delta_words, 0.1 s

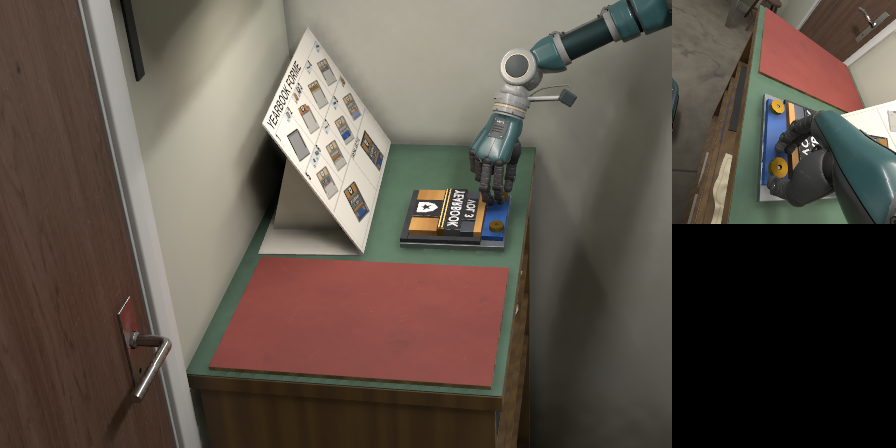R 210 1052 1772, 0 100 0, -57 0 -82, 33, tips 15 24 125, 24 69 125, 7 76 127, -10 40 66, -21 39 60. Base. Camera 1096, -5 52 85, 100 9 0

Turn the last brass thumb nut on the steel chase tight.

R left 1 ccw 27 close 3t500500500i500500500m499494498r500500500l500500500 B500500500
